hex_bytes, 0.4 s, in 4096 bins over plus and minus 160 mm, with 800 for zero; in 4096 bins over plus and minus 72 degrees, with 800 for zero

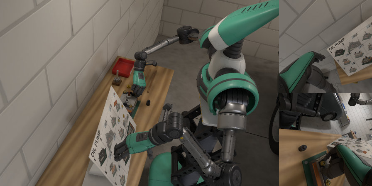R 90 1047 1153, -29 95 -10, 33 0 -94, 12, tips 14 27 125, 15 64 125, 6 44 74, -10 40 66, -21 39 60. L 67 790 554, 0 100 0, 100 0 -9, 96, tips 15 12 123, 21 -106 124, 4 -106 125, -13 -107 122, -28 -104 102. Base. Camera 1132, 7 67 74, 99 -11 0

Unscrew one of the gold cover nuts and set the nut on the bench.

7F67F880B944807BCCE587FD80C800800800800800800800800800800800800800800800800800800800000800800800800800800800800800800800800800800800800800800
